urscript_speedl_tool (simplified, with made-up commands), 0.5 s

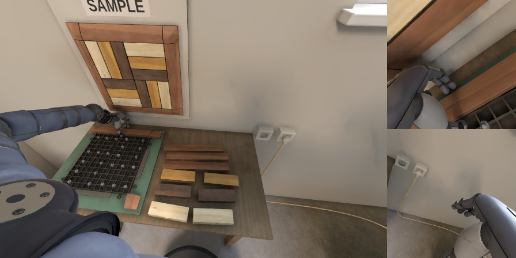R 464 270 75, 0 100 0, 41 0 91, 96, tips 15 -12 123, 21 106 124, 4 106 125, -13 107 122, -28 104 102. L -372 617 569, 2 100 -6, -10 -6 -99, 56, tips 15 -11 124, 24 -82 125, 6 -82 125, -10 -41 63, -21 -39 57. Base. Head 24 47. Camera 655, 0 73 68, 100 0 0

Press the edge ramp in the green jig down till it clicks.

right: speedl(in_tool([0.000, 0.000, 0.000, 0.00, 0.00, 0.00]), a=5)
right: rq_move(0)
right: set_thumb([0.000, 0.000, 0.000])
right: set_index([0.000, 0.000, 0.000])
right: set_middle([0.000, 0.000, 0.000])
right: set_ring([0.000, 0.000, 0.000])
right: set_little([0.000, 0.000, 0.000])
left: speedl(in_tool([0.001, 0.036, -0.030, 0.00, -0.01, 0.00]), a=5)
left: rq_move(109)
left: set_thumb([0.000, -0.002, 0.000])
left: set_index([0.000, 0.000, 0.000])
left: set_middle([0.000, 0.000, 0.000])
left: set_ring([0.000, 0.000, 0.002])
left: set_little([0.000, 0.000, 0.003])
set_base([0.000, 0.000, 0.000])
set_head([0.00, 0.00])
